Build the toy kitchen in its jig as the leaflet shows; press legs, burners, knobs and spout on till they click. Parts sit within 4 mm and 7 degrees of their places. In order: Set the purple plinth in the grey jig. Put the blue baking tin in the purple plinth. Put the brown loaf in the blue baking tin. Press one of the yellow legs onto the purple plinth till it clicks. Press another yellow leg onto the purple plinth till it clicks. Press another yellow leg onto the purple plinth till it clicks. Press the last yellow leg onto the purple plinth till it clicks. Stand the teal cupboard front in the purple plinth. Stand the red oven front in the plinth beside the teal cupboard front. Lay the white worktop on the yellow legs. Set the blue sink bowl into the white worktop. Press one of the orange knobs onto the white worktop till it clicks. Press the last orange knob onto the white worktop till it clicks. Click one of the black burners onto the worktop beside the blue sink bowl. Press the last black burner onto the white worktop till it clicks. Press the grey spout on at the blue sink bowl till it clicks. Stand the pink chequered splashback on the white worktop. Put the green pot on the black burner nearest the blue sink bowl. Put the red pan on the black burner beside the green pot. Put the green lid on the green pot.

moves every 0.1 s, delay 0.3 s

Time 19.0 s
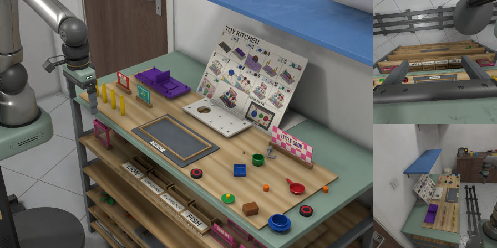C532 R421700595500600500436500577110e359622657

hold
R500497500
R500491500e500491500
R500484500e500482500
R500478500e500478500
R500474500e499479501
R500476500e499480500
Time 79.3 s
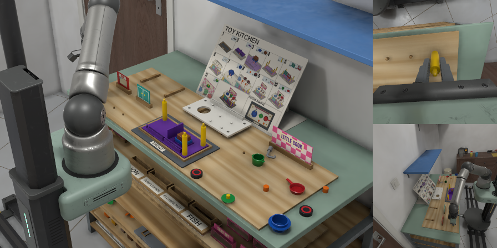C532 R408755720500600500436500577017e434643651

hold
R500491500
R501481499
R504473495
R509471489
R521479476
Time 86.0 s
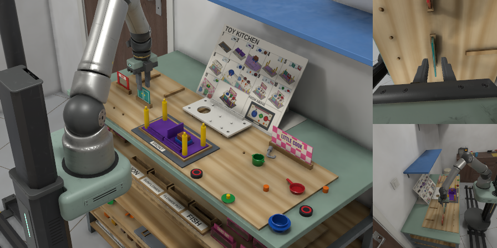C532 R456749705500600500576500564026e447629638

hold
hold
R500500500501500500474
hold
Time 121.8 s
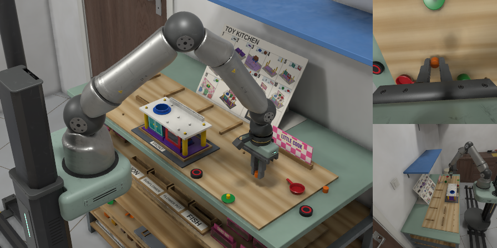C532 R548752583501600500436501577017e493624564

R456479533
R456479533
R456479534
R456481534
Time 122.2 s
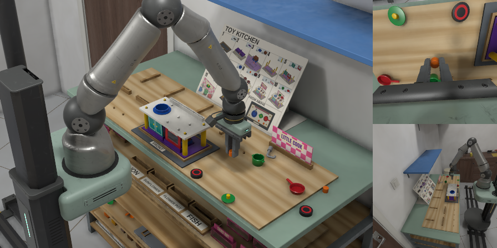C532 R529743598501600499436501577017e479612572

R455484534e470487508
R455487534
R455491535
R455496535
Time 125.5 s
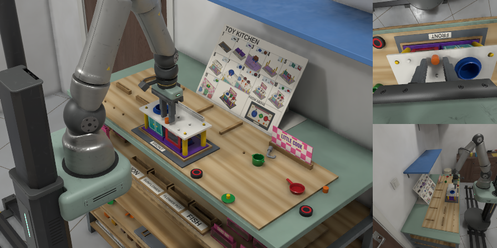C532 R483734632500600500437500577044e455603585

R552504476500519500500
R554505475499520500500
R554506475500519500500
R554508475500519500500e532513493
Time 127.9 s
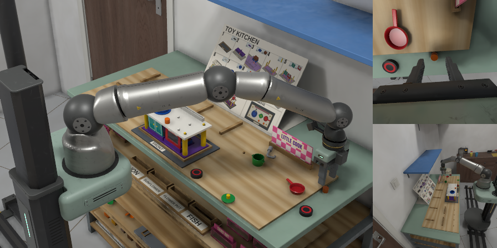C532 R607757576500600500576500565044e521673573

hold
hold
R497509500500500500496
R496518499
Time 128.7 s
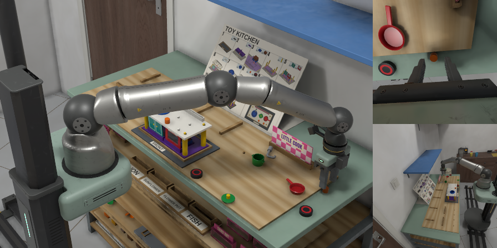C532 R606762575500600500576500565040e521675572

hold
R500500500500500500460
hold
hold
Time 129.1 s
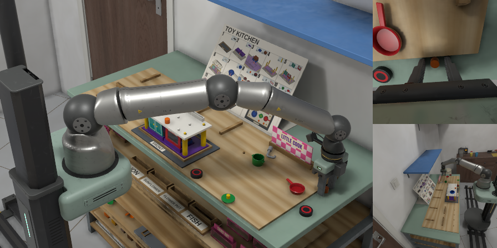C532 R606767575500600500576500565040e521676572

hold
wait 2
R498491501
R494482503500498500500
R481476508500492500500
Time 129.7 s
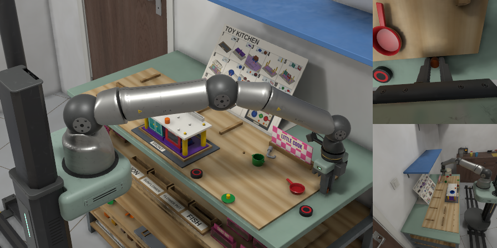C532 R606767575500600500576500565017e521676572

R466476514500487500500
R456478518500483500500
R450482520500480501500
R448485522500480501500
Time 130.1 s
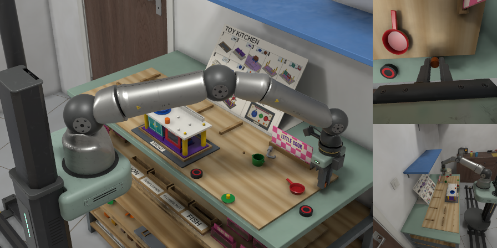C532 R602760577500600500573500569017e519666573

R447486522500480501500e473458501
R447486522500479501500e472462500
R448486521500479501500e471466502
R448486522500479501500e471469503
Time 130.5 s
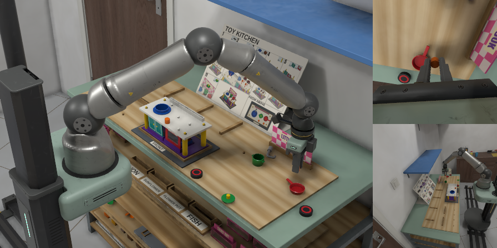C532 R578751587501600500547499588017e504636575

R448486522500480501500e470471503
R448485522500480501500e470473503
R448486522500479501500e469475503
R448486522500480501500e469478503
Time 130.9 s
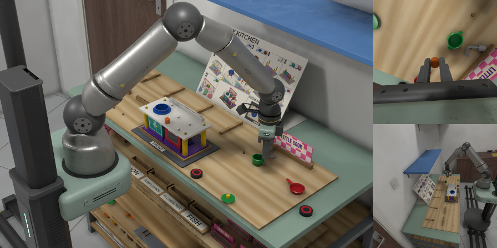C532 R554745597501600500516500599017e490621576

R448486522500480501500e468479503
R448486522500479501500e467481503
R448486522500479501500e467483502
R448488522500480500500e468485502
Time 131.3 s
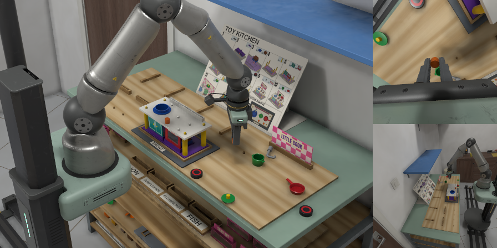C532 R534739605500600500489500599017e480613577

R449491522500480500500
R454495520500482501500
R461500516500484501500
R473507511500489501500
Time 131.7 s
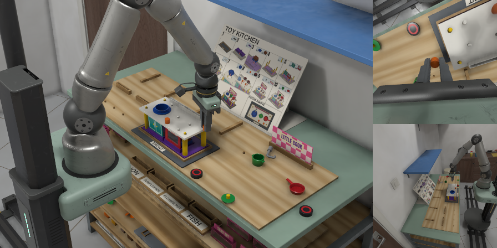C532 R507733616501600500454500589017e461604579

R486512506500495501500
R495509503
R498503501500499500500
hold
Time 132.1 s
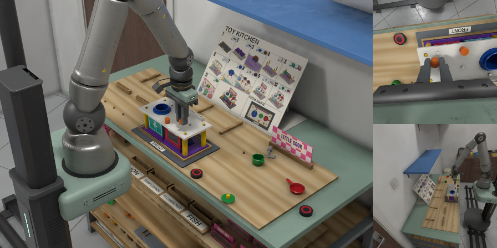C532 R492734622500600500437500577017e458603581

hold
R501505498
R501509497
R501511499
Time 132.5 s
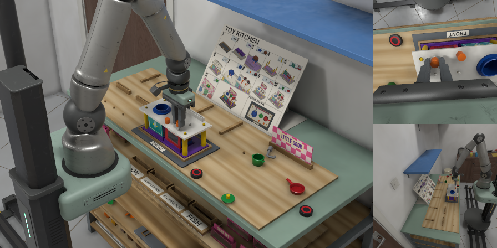C532 R491735622500600500436500577017e459603582

R500510500
R500507500
hold
hold
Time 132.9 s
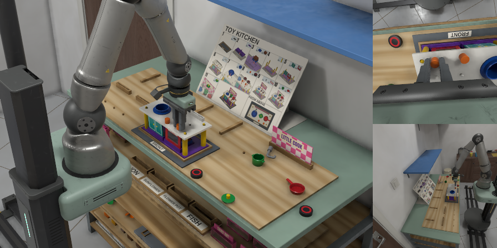C532 R492739621499600500436500577017e461604583

R501501500
R501500500500501500510
hold
hold
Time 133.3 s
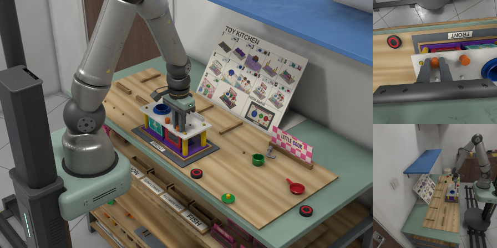C532 R492740621500600500436500577017e462605583

hold
R500498500
R500491500
R500483498500498500535
R504479491500493500500
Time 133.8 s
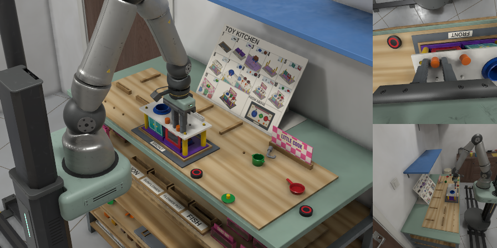C532 R492740621500600500436500577027e462605583

R509479483500487500500
R513488474500479500500
R516500468500474500500
R519510464500471500500
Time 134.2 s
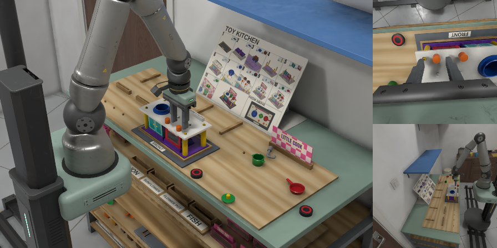C532 R493732619500600500431500572062e454601578

R519515462500470500500
R517523465500472500500
R514532471500476499500
R509539482499485499500
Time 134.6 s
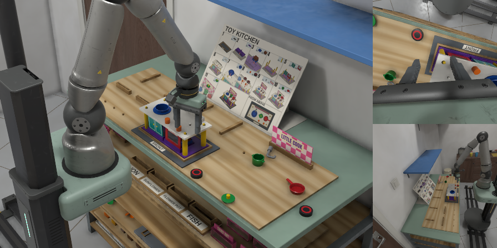C532 R501733604500600500408500539062e458602572

R504541492499494500500
R501533499500498500500
R500522500
R499511500
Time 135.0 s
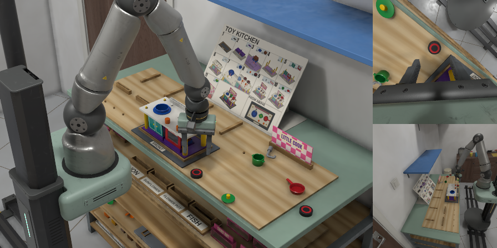C532 R506748593500600500401500510062e475610570

hold
hold
hold
R500508500
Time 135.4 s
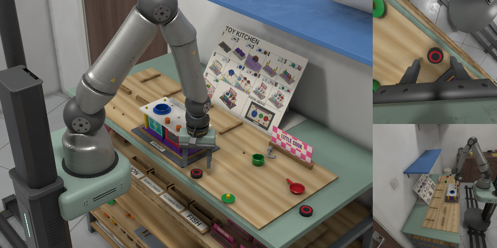C532 R506756593500600501400500509062e481613573

R499516500499500500500
R500519501
R500517501
R499510500
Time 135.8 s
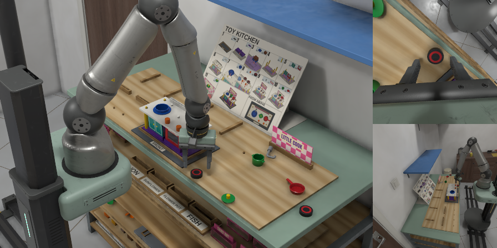C532 R506758593500600500400500509062e482614573

R500503500
hold
R500500500500500500460
R500500500500500500460
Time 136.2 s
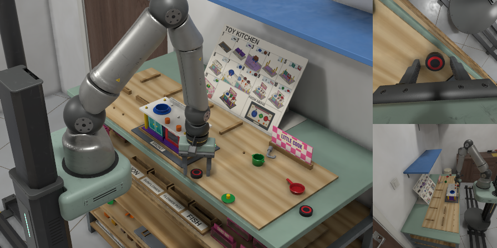C532 R506765594500600500400500509062e487619579

R500500500500500500460
R500500500500500499490
R500500500500499499490
R500500500500500500490
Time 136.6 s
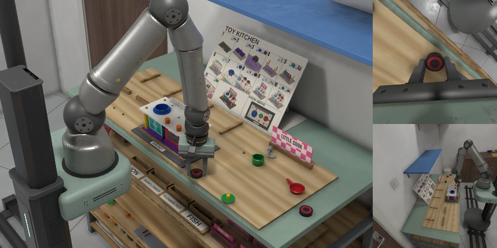C532 R506765594500600500400500509038e487619579

hold
hold
hold
hold
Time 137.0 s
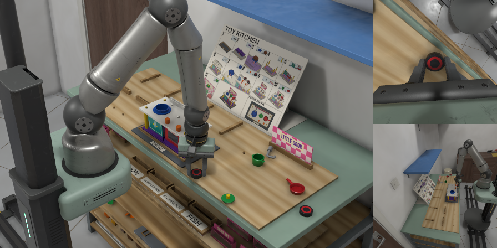C532 R506765594500600500400501509038e487618580

hold
R500492500
R500482500
R499474499
R500469500
R500465501
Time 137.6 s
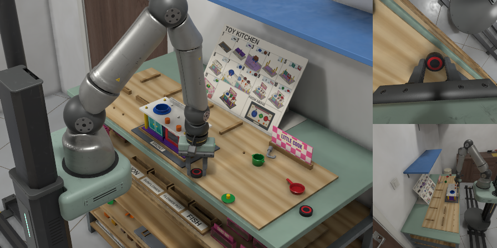C532 R506762594500600500400500509038e484616577

R499462503500501500500
R496460513500506500500
R492460525500512501500
R489469536500517501500
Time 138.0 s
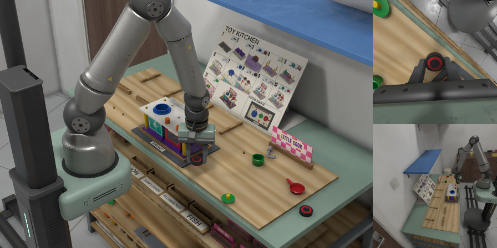C532 R506747594501600499400501509038e470607569

R487481544501521500500e486496513
R486490549501523500500
R484496549501523501500
R484499550501523501500
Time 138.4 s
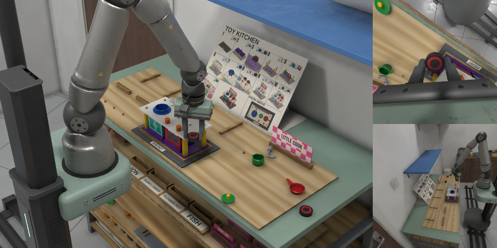C532 R502732606501600499405501530038e457602574

R485501548500523500500
R487503542500520500500
R490506533501516500500
R495511519501510500500
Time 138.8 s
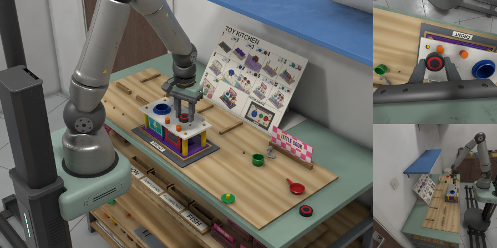C532 R495730628500600500421500562038e459603583

R498515508
R500510502
R500503500
hold
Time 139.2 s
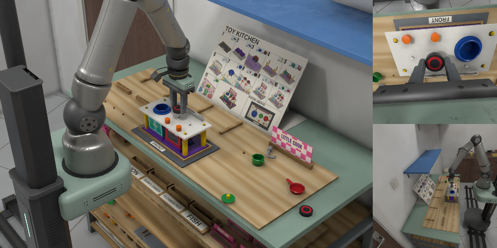C532 R491734640500600500435500576038e463606590

hold
R500505500500501500500
R501510500
R501512501
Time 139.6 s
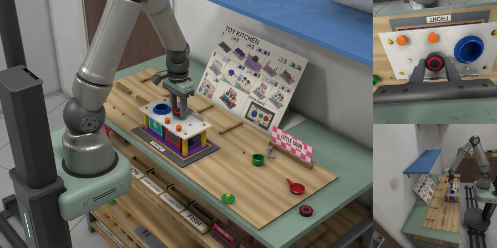C532 R491736641500600500435500576038e464607590

R500510500
R500506500
hold
hold
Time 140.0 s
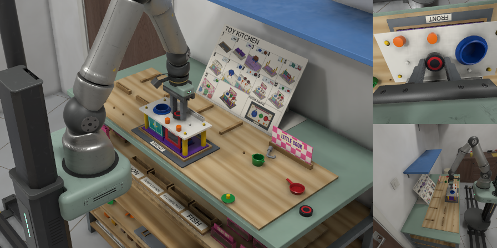C532 R491739641500600500436500577038e466608592

R500502500
R500501500500500500510
R500500500
R500500500
hold
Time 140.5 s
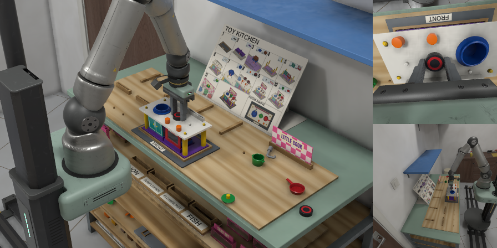C532 R491740641500600500436500577048e467609593

R500498500
R501491499
R504483496500501500514
R515481485500505500500
R528484474500509500500
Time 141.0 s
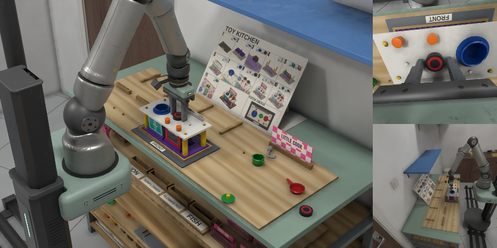C532 R491739641500600500436500577048e466608592

R537491466500512500500
R541498461500513500500
R543503459500513500500e516505483
R544505459500514500500
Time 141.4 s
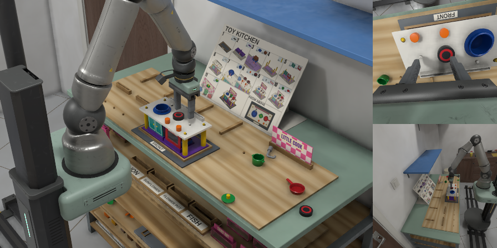C532 R498732634500600500442500581062e463605586

R543509459499514500500
R542513460499513499500
R543515460500513499500
R543515460500514500500
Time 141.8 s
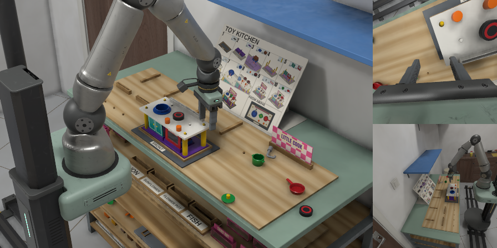C532 R519733614500600500462499593062e472608578

R542515460500514500500
R542515460500513499500
R542515460500513499500e526521482
R542515460500513500500
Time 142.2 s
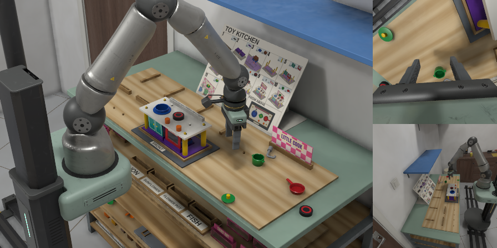C532 R539740597499600500483500598062e484616572

R542515460500513500500
R542515460499514499500
R543515460499514499500
R542515461500513499500
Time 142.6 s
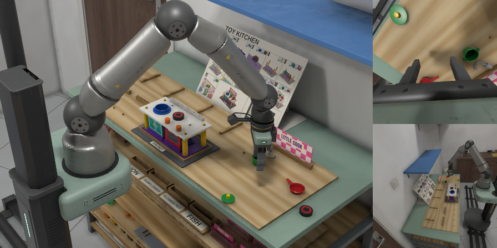C532 R558747579499600501503500600062e496626565

R539514463500512499500
R534513467500511500500
R525512477500508500500
R516511486500505499500
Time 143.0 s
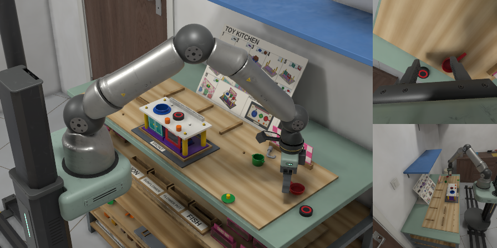C532 R576753561500600500524500597062e507641559

R507506493
R502502498
hold
hold
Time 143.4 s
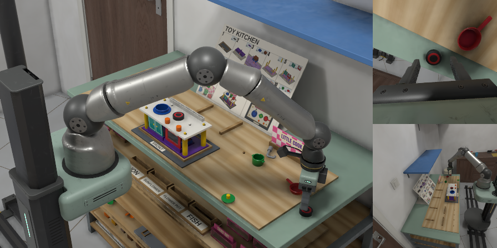C532 R586758552500600500534500594062e511649556

R500508499
R500516499
R501519499
R501517500
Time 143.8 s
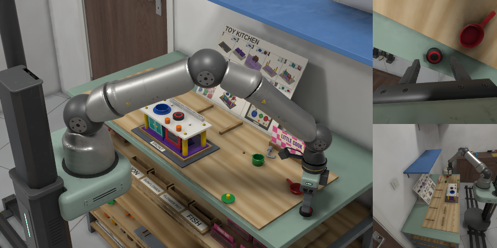C532 R587759552500600500534500594062e512650556

R500511500
hold
R500500500500501500500
R500499500500501500460
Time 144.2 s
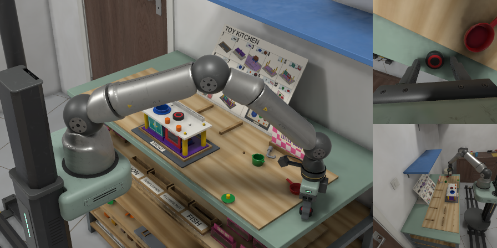C532 R587767551500600500534500594062e514655556

R500500500500500500460e500501497
R500500500500500500460e500501497
R500500500500500500462e500500498
hold
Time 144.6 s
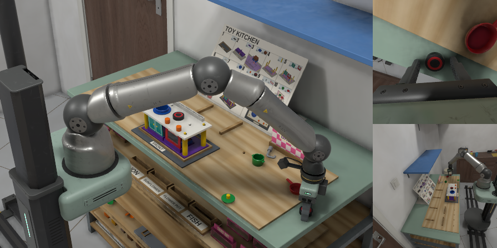C532 R587767551500600500535500594045e514655555

hold
hold
hold
hold
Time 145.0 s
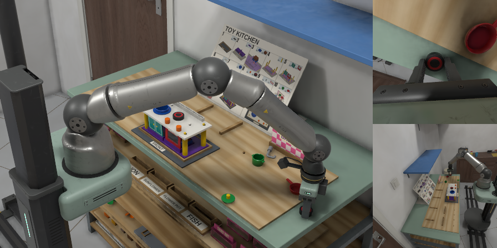C532 R587767551500600500535500594038e514655555

R500490501
R497480503500499500500
R487473511500495501500
R476472522500491501500
R466475532500488500500
R459481538500486500500
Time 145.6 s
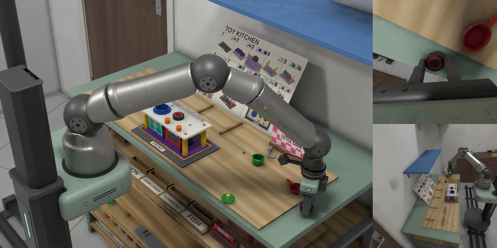C532 R585761553500600500533500594038e511648556

R456484540500485501500
R456485541500484501500
R456485541500484501500
R456485540500485501500
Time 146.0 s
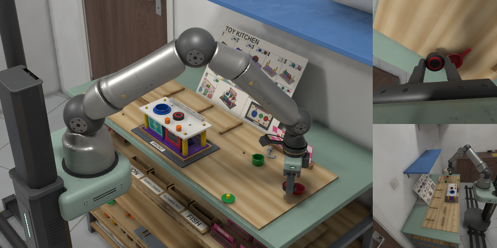C532 R569751567500600500514500599038e500631562

R456484541500484501500e473476512
R456485540500484501500
R455485540500485501500
R456485541500485500500
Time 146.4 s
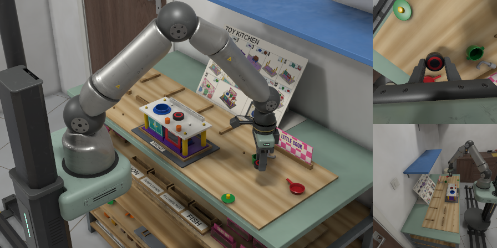C532 R550744585500600500490500599038e488619569

R456485541500484500500
R456485540500484501500
R456487541500485501500
R456491541501485501500
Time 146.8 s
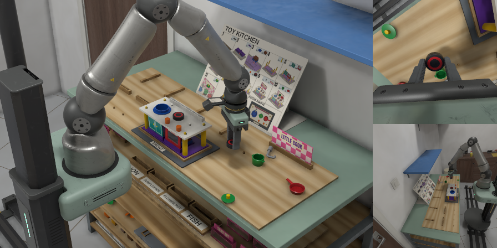C532 R530737603500600499466501594038e475610576

R460495537501486501500
R465500531500488501500
R476507521500491500500
R487512512500495500500e508504506
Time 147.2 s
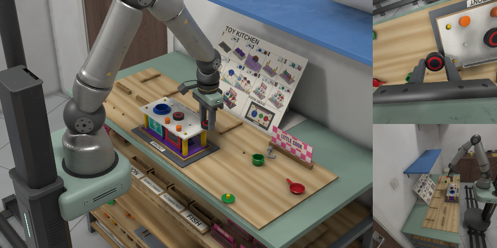C532 R512732619500600500447500585038e467606580

R496509505
hold
hold
R500500500
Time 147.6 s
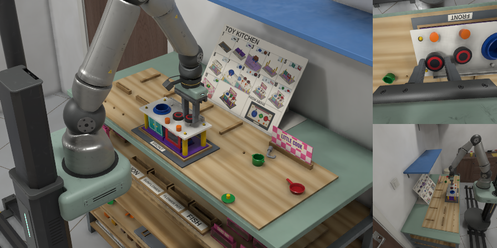C532 R501735629500600499436500576038e466607584

R500501500
R500505500
R500509500501500500500
R500511500
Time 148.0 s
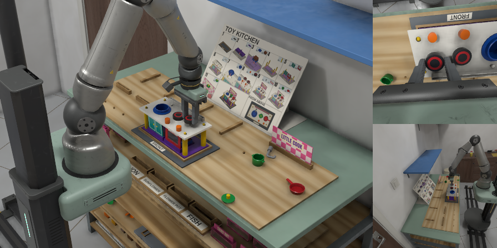C532 R501736629500600499436500577038e466607584

R500510500
R500506500500500499500
R500504500
hold
